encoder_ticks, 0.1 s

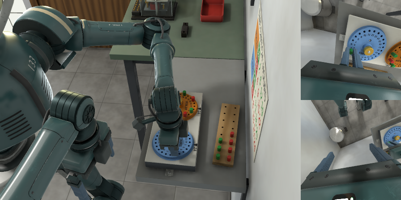R joints 102 34 -79 119 -73 100 -92, 344 -92 247, 0 0 -100, 0 100 0, 110. L joints 72 38 -79 108 -107 93 -101, 438 137 69, 6 1 -100, -19 98 0, 11. Torso joints 414. Base. Camera 653 -405 885, -31 62 -72, 93 36 -9
3204,2433,1147,3401,1218,3187,996,110,2862,2480,1151,3274,827,3109,895,11,414,0,0,2048

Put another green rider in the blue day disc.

3204,2433,1147,3401,1218,3187,996,110,2856,2480,1148,3271,820,3102,893,7,414,0,0,2048
